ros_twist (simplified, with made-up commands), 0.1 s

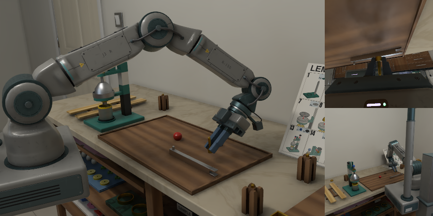R 542 -90 59, -73 -4 -68, 3 -100 3, 17. Camera 77 -929 486, 34 89 -30, 93 -37 -6

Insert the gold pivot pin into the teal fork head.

twist: {linear: {x: -0.060, y: 0.242, z: 0.099}, angular: {x: -0.18, y: -0.67, z: -0.60}}
gripper: {position: 0.014}
